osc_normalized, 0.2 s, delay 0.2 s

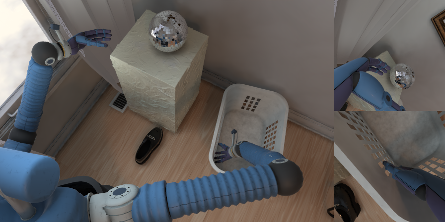R 350 -694 234, 36 84 -40, -15 -37 -91, 34, tips 78 101 99, 34 144 127, 6 156 134, -21 148 126. L 744 -316 879, -18 -98 -8, -85 11 52, 116, tips 15 27 139, 23 -111 142, 6 -111 142, -11 -112 137. Camera 19 -392 1713, 40 -8 -91, -26 -97 -2

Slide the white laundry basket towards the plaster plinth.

[-0.003, 0.170, 0.001, -0.001, -0.002, -0.028, 0.44, 0.000, 0.000, 0.000, 0.000, 0.000, 0.000, -0.005, -0.008, 0.004, -0.004, -0.009, 0.003, 0.001, -0.003, 0.000, 0.000, 0.000, 0.000, -1.00, 0.000, 0.000, 0.000, 0.000, 0.000, 0.000, 0.000, 0.000, 0.000, 0.000, 0.000, 0.000]
